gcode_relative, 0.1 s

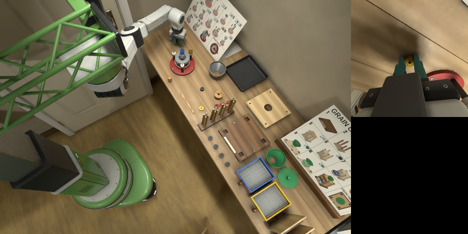R 856 311 18, 0 0 -100, 54 -84 0, 24. Base. Camera 295 -491 1203, 19 32 -93, 80 -60 -4

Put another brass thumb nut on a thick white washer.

G91 G1 X0.2 Y-0.1 Z15.2 A0.0 B0.0 C0.0 S0.3
